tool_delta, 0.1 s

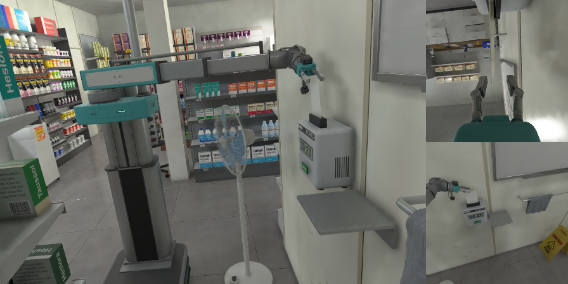R 321 85 941, 2 36 -93, 100 -4 1, 34. Camera 1436, -3 27 96, 99 11 0

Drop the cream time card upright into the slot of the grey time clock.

R488490466499486500500
